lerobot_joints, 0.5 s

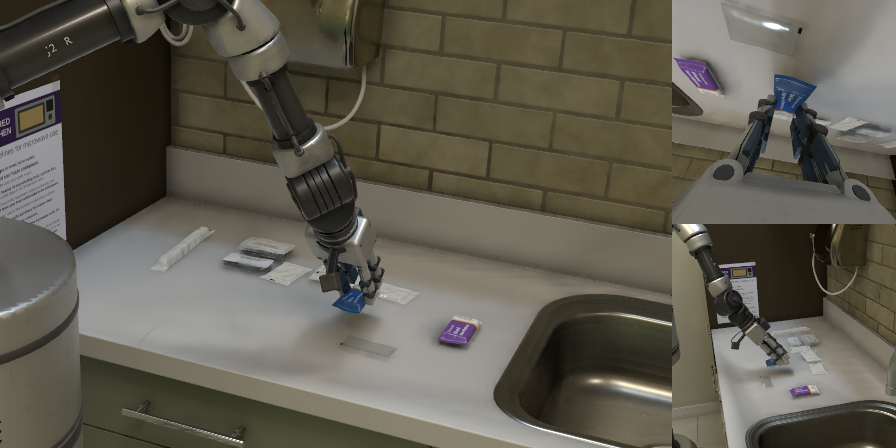R joints 91 58 95 -83 -25 46, 130 -616 72, 41 -46 -79, 74 67 0, 29. Torso joints 211. Camera -1269 42 768, 85 -37 -36, -38 -92 5
{"j1.pos": 90.7, "j2.pos": 58.1, "j3.pos": 95.4, "j4.pos": -82.7, "j5.pos": -24.9, "j6.pos": 45.6, "grip.pos": 24, "t1.pos": 210.5}

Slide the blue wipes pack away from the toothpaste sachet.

{"j1.pos": 85.1, "j2.pos": 56.0, "j3.pos": 110.6, "j4.pos": -56.7, "j5.pos": -27.0, "j6.pos": 19.4, "grip.pos": 24, "t1.pos": 210.5}
